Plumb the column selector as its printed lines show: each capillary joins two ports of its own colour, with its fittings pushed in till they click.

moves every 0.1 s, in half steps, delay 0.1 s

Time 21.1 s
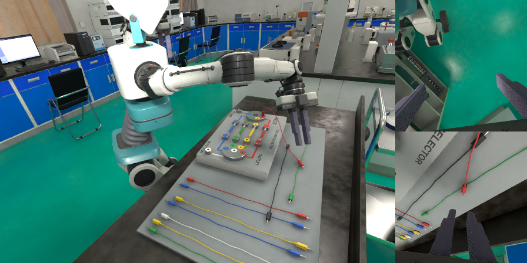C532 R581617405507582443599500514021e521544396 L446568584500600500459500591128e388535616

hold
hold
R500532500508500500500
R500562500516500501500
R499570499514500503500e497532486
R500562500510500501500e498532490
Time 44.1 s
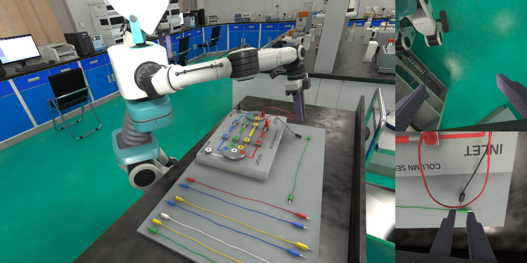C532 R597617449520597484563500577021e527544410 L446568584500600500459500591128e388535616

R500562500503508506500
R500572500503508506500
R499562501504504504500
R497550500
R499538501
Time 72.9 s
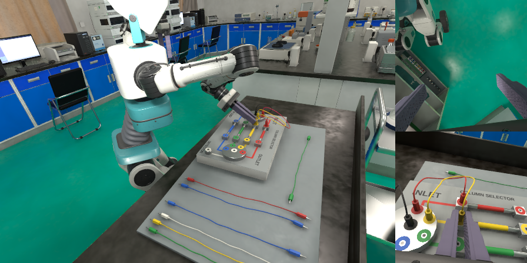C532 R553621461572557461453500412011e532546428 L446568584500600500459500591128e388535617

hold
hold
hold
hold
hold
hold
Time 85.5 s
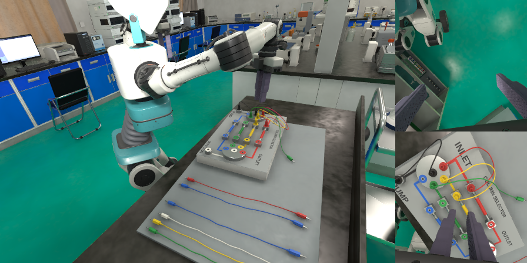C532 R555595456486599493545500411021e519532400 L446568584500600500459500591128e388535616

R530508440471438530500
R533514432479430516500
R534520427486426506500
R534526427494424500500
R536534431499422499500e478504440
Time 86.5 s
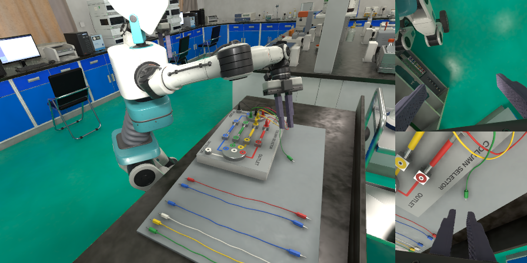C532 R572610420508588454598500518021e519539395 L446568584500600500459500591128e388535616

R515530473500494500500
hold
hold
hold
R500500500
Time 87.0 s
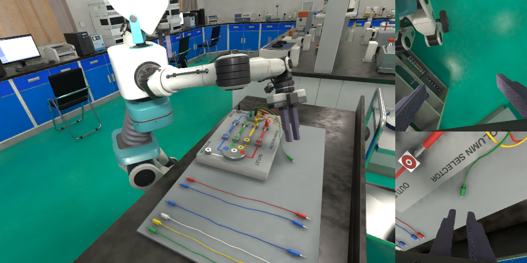C532 R575617414512588455597500526021e517543391 L446568584500600500459500591128e388535616

R500502500
R500526500
R499556501
R499570501e508538500
R499566501
R499554499501502499500
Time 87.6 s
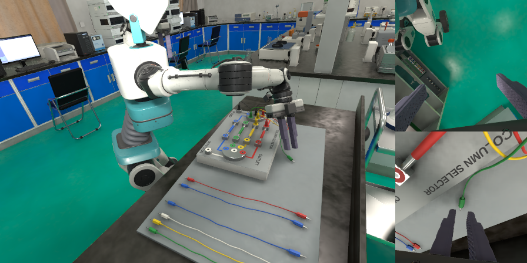C532 R575629414512588454597501526021e519547391 L447568584500600500459500591128e388535616

R500540503
R499528501
R500518500
R500508500
R500504500500500500479
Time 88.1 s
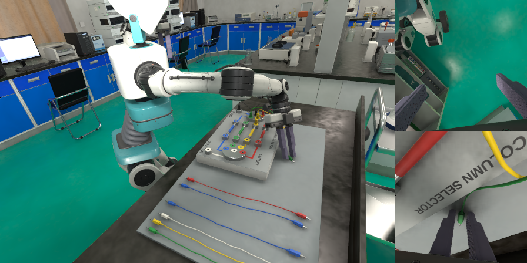C532 R575637414512588455597500525021e520551392 L446568584500600500459500591128e388535616

hold
hold
hold
hold
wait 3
R501474501
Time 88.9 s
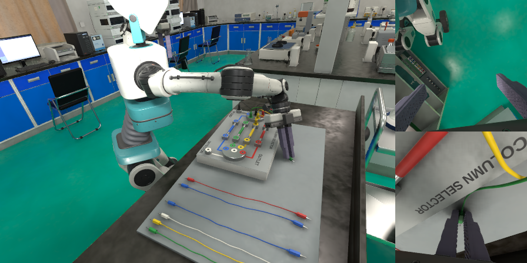C532 R575637414512588454597500525011e520551392 L446568584500600500459500591128e388535616

R501442501500502500500
R495412509500510500500
R488398516500524500500
R482402527499546501500e515460537
R477416533499566501500
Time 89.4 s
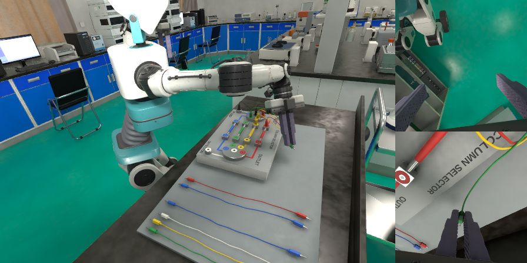C532 R574620416509589454599499517011e519546392 L446568584500600500459500591128e388535616

R474428542499574501500
R470440546500574500500
R464450552500574500500e515470551
R461460557499574501500e509470545
R460468564500574500500e509482534
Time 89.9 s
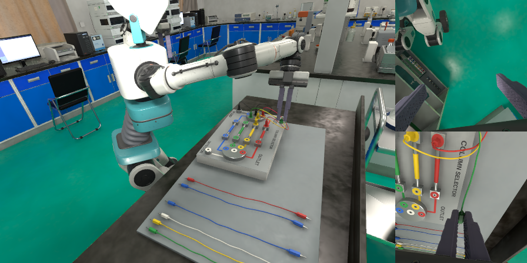C532 R565600429475588461584500446011e525537408 L447568584500600500459500591128e388535616

R457480567500574500500e505494518
R456488566500576500500e500496506
R456492566501576499500e493496487
R459496563505570486500
R466500556508562469500
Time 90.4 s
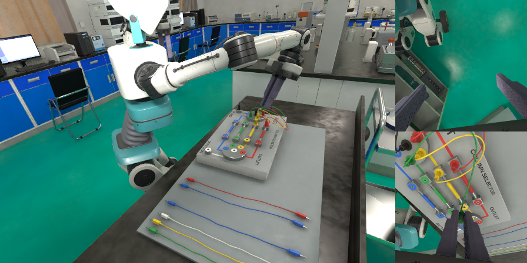C532 R554596446457589483536500407011e525535410 L447568585500600500459500591128e388535616

R471502544508550452500
R477502536503540439500
R479502533497536434500
R479504533495534434500
R479508533490534435500
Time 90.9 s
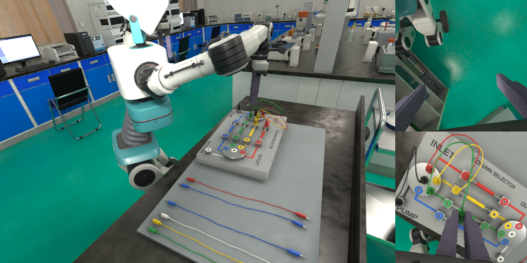C532 R547596457499600499491499400011e513532391 L446568584500600500459500591128e388535616

R479510533485532435500
R482514530480530437500
R484520526478528437500
R490530516475524437500
R497536509473518438500
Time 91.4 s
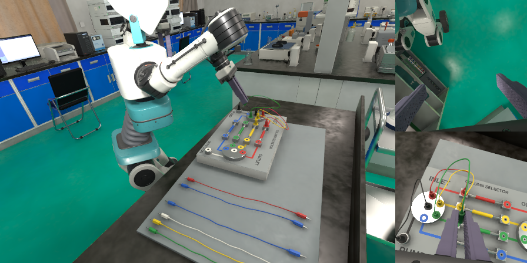C532 R542600466555580477462499407011e517518412 L446568584500600500459500591128e388535616

R501544504478512451500e519528685
R506552500484506465500e510546640
R507550496491504480500e509548583
R507544496
R503526497
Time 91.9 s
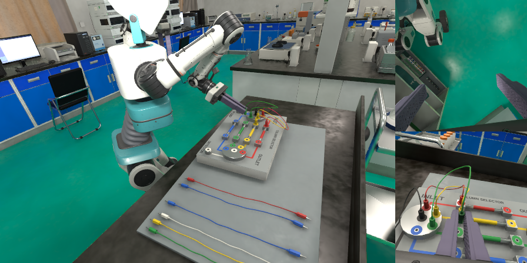C532 R542612466578547458453500412011e522525455 L446568585500600500459500591128e388535616

R500510500
hold
R500500500
hold
hold
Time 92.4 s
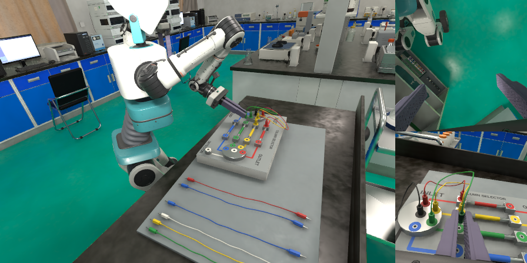C532 R543615466578547458453500412011e523528456 L446568584500600500459500591128e388535616

hold
R501508499504500499500
R501514499507500496500e508518497
R501514499e511520497
R500510500e507516498
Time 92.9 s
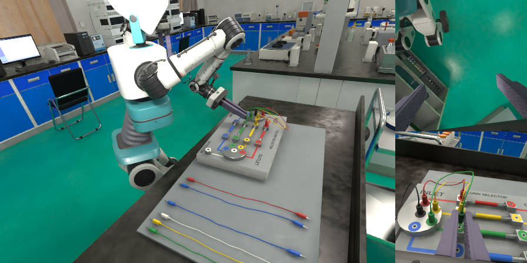C532 R543617466579547459453503412011e524530456 L446568584500600500459500591128e388535616

R500508500e506512497
R500510500e506514497
R501512499e508514494
R500516500e508516497
R500520500501500504500
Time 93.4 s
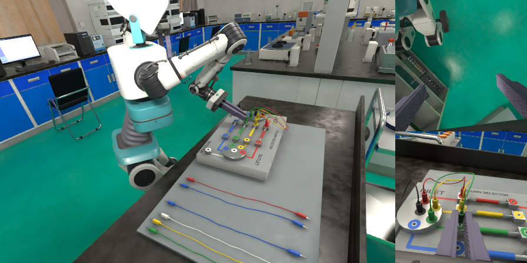C532 R543619466579546460453504412011e526534455 L446568584500600500459500591128e388535616

R500522500
R500526500503500508500
R499528499
R499522499503500508500
hold
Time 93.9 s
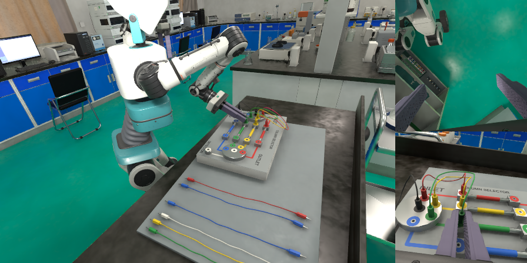C532 R543621466579546459452504412011e527536456 L446568584500600500459500591128e388535616

hold
R500510500503498506500
R500502500501498501510
R500500500
Re503502491
hold
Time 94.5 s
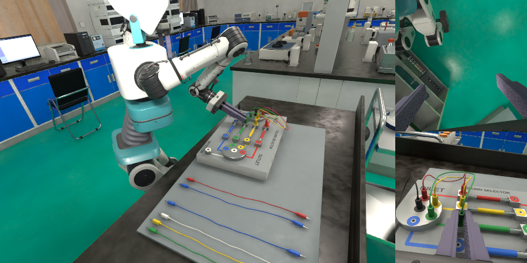C532 R543621466579546460453504412011e526536456 L447568584500600500459500591128e388535616

hold
hold
hold
hold
R482478507e500498500
R463452515500500503500e497486494
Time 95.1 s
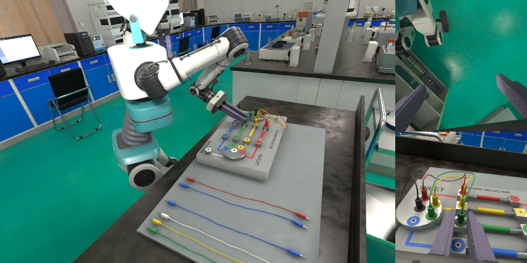C532 R542620466579547460453504412021e527536455 L447568584500600500459500591128e388535616

R456432508506500514500e482432469
R462424496515500528500e470394416
R470436488522500543500e473414349
R477454483528500555500
R481468479534498560500
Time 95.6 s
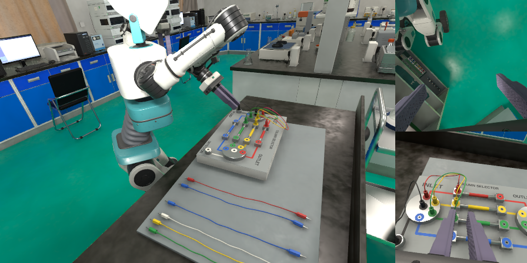C532 R532603466564570468453503412021e522520437 L446568585500600500459500591128e388535616

R477476475535498562500
R474482469534498563500
R474490464534498566500
R472498459535498567500
R470502460537498569500
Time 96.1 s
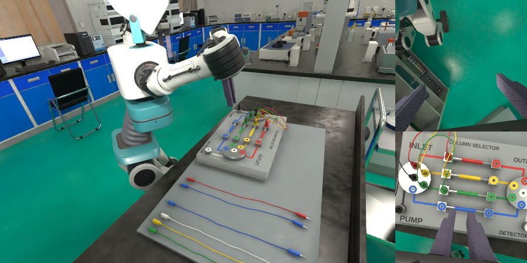C532 R526598458511599498452503412021e511533388 L446568584500600500459500591128e388535616

R470506460537496569500
R469510457535496570500
R459516441528498557500
R443522420518498534500
R430528402507500515500
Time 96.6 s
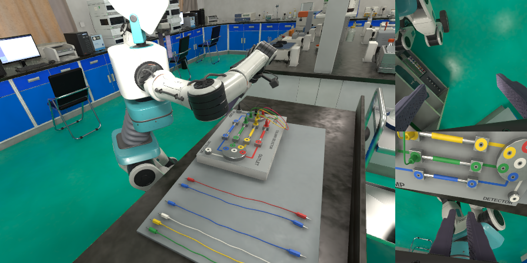C532 R516601444454584528452503412021e500552371 L447568585500600500459500591128e388535616

R426530395500500506500e397574454
R429530401e396572467
R439526413e406550479
R445522422e411508483
R440526415494498500500e401478485
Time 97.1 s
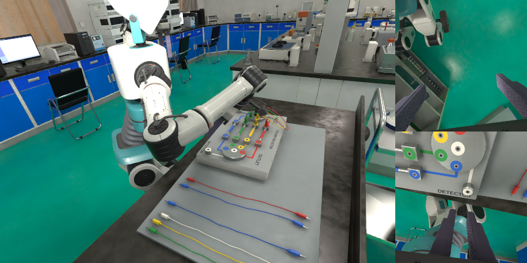C532 R498608419450581530452503412021e472571360 L446568584500600500459500591128e388535616

R433528402e382462489
R430528399e384450499
R433528402e398432508 Le500502500
R443524418e428428514
R456518436496498501500e451434514
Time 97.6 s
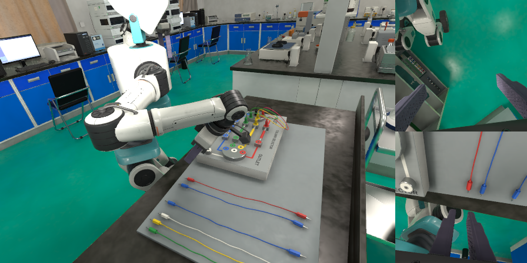C532 R478616391450582529452501412021e438556359 L446568584500600500459500591128e388535616

R474510461e475460509
R490504485e493482504
R499502499500500500500e501494501
Re500500500
hold
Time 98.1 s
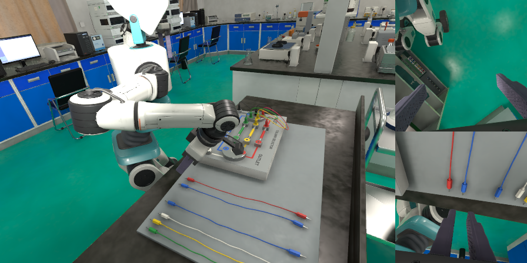C532 R475617386450582527452500412021e435550361 L447568584500600500459500591128e388535616

hold
R501532501e510488498
R501564501e524468498
R501572499e531472497
R500564497e525488497
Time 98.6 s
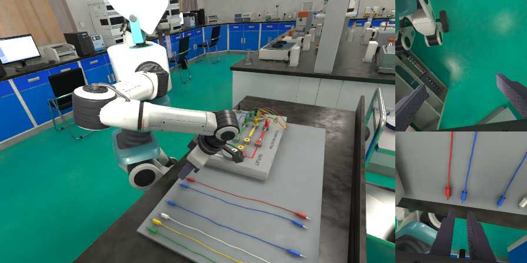C532 R475626386449582527452500412021e438547360 L446568584500600500459500591128e388535616

R501550499e515504495
R500538500
R501526501
R500516500
hold
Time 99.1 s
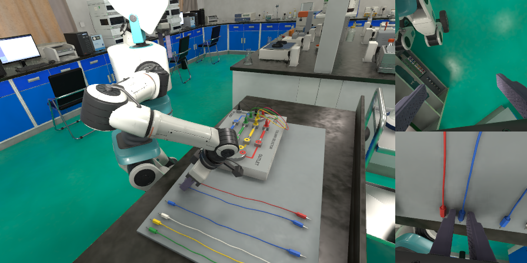C532 R475637386449582528452500412021e443547359 L446568584500600500459500591128e388535617

hold
R501504499499500499479
hold
hold
R501504499500500500500
hold
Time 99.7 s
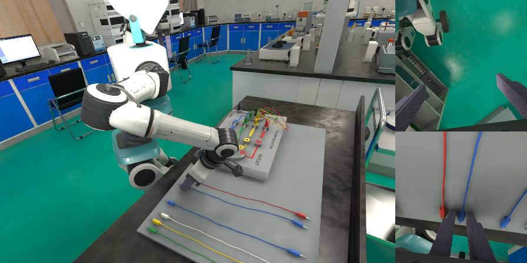C532 R475637386450582527452500412012e443547359 L446568585500600500459500591128e388535617

R500504500
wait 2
R521482495
R547458492500500497500
R570434487497500494500
R585422484494500489500
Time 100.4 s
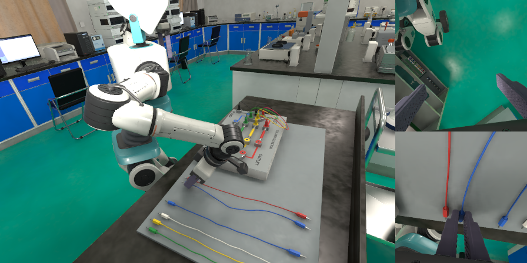C532 R480633385450582527452500412011e445547359 L446568584500600500459500591128e388535616

R594418483488500480500e525486500
R599418481482500469500e518472504
R599418481480500464500e509470505
R600418480478500459500
R603420480478500457500
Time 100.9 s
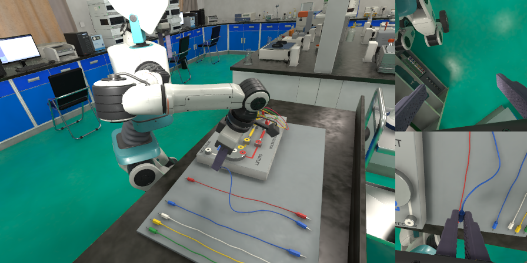C532 R505611381470594516453500412011e451542359 L446568584500600500459500591128e388535616

R603420480478500457500
R603420480477500458500
R601418478475500457500e527506498
R601420478477500455500e531508499
R603420483478500457500e535506501
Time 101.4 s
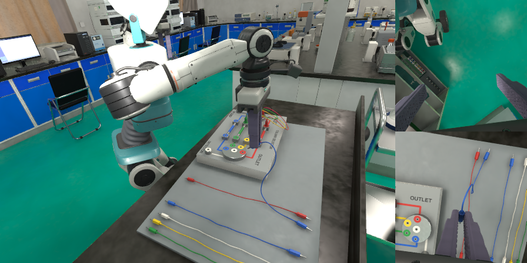C532 R533589375509599495453500412011e457542359 L446568584500600500459500591128e388535616

R603424497477500458500e545506502
R604430516475500457500e552512503
R596444551477500455500
R588460582477500455500
R573478603477500458500
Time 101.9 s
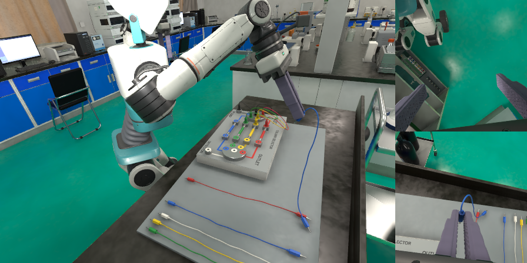C532 R560569378547585474452500412011e471545360 L446568584500600500459500591128e388535616

R559492612479498461500
R547496601485498472500e624592556 Le500500500
R540496586493500482500e613576567
R537492580494500486500e589532566
R531498574494500492500e560492547
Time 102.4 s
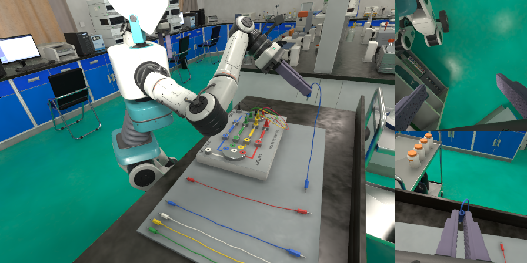C532 R576566405569562463453501412011e501563372 L447568584500600500459500591128e388535616

R524500570e546466539
R522502566e537464536 Le500502500
R517506572e536460540 Le500502500
R506516589e538452547
R491524605e539440560
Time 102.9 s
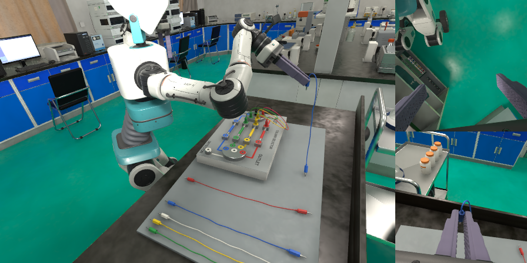C532 R583566425571558461452500412011e515557385 L446568584500600500459500591128e388535616

R469536609e534430566
R450548607e528430572
R437554600500500500500e526436580
R432556596e524444593
R430556596e522454607
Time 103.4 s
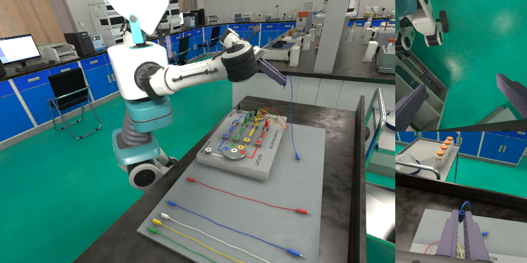C532 R573576453572557461453500412011e524539404 L446568584500600500459500591128e388535616

R428558598e515456620
R431560597e501452632
R435562593e486452636
R448574577e477466625
R463586556e478486606
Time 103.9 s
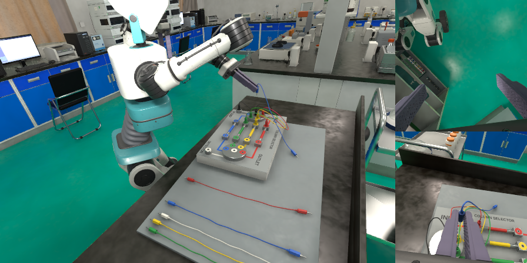C532 R554592479572557461452500412011e526526439 L446568584500600500459500591128e388535616

R484586529e491510569
R499574507e505528532
R506558497
R506542497
R503522500
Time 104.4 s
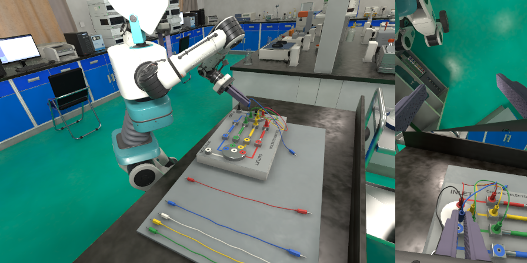C532 R550613486572558461452500412011e524529456 L447568584500600500459500591128e388535616

hold
hold
hold
R500510500
R499516499
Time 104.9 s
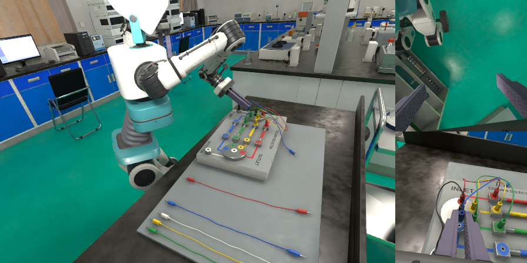C532 R550616486572558461453500412011e524531457 L446568584500600500459500591128e388535616

R499516499
R500510500
R500508500
R499510499
hold
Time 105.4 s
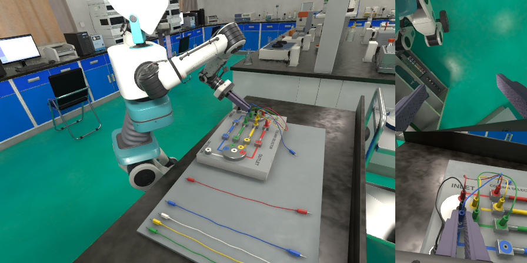C532 R550619486572557461453500412011e525533458 L446568584500600500459500591128e388535616

hold
R499504499500500503500
hold
R499506499
R499510499
R499516499
R499518499501500504500
R499522499
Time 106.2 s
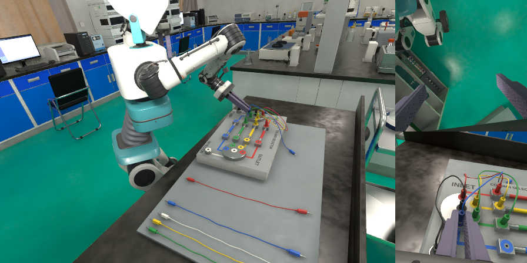C532 R551620486572557461453500412011e525534459 L446568584500600500459500591128e388535616

R499526499502500507500
R497524497502500510500
hold
hold
R499512499501500504500
